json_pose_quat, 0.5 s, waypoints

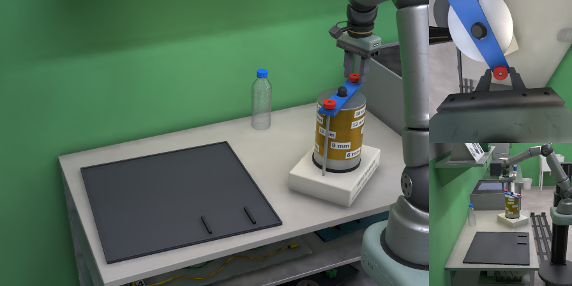R -91 -502 1011, 0 0 -100, 30 -95 0, 41. Camera 820 860 1761, -30 -81 -51, -93 36 -2
{"arm": {"position": [-0.091, -0.502, 1.011], "rotation": [0.001, 0.989, 0.151, 0.000], "gripper": 0.041}}

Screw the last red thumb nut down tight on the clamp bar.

{"arm": {"position": [-0.090, -0.503, 1.011], "rotation": [0.001, 0.987, 0.158, 0.000], "gripper": 0.025}}
